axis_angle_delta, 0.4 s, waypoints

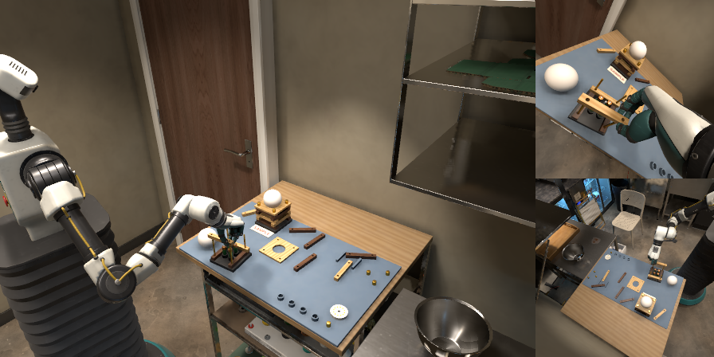R 448 -348 137, 1 1 -100, 96 28 1, 12, tips 15 33 124, 24 59 125, 6 60 125, -10 42 56, -22 42 51. Base. Camera -103 -1313 983, 53 70 -48, 78 -62 -5

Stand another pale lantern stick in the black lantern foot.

position: 0.1 0.0 -0.9; rotation: -0.68 -0.13 -0.72 1.7; gripper: 0.0; thumb: 0.1 1.0 -0.3; index: -0.1 -0.5 -0.2; middle: 0.0 -0.4 -0.2; ring: -0.1 0.0 0.0; little: 0.1 0.0 0.0
base: 0.0 0.0 0.0
